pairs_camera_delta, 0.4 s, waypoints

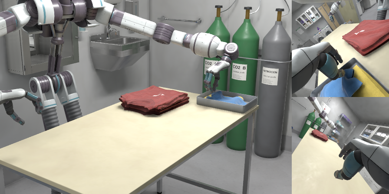R -488 75 1739, 44 76 47, 77 -59 24, 60, tips 21 18 153, 30 98 155, 6 98 155. L 383 -52 2423, -12 98 17, 72 -4 70, 28, tips 21 -34 153, 30 -82 154, 6 -83 154. Base. Camera 764, 0 -96 -29

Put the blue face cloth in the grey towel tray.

R: position x=+0 y=+0 z=+0 grip=+1 thumb thumb_x=+0 thumb_y=+0 thumb_z=+0 index index_x=+0 index_y=+0 index_z=+0 middle middle_x=+0 middle_y=-1 middle_z=+0 | L: position x=-1 y=+13 z=+11 rotation rx=+2.3 ry=+3.8 rz=-1.1 grip=-6 thumb thumb_x=+0 thumb_y=-2 thumb_z=+0 index index_x=+0 index_y=+2 index_z=+0 middle middle_x=+0 middle_y=+2 middle_z=+0 | base forward=+0 left=+0 turn_left=+0.0
